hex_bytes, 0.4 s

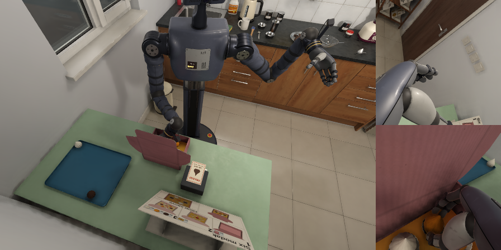R -149 939 468, -3 94 -33, -96 -11 -24, 32, tips 15 22 124, 24 69 126, 6 69 126, -10 43 57, -22 41 52. L 567 468 615, -51 18 -84, -85 -25 46, 96, tips 15 12 123, 21 -106 124, 4 -106 125, -13 -107 122, -28 -104 102. Base. Camera 970, 1 81 59, 100 -2 0

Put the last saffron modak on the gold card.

85589B58C7D480D7D584D7FF79B80280286B80380086B8048027EF81F7FA7FF815800800800800800800000800800800800800800800800800800800800800800800800800800
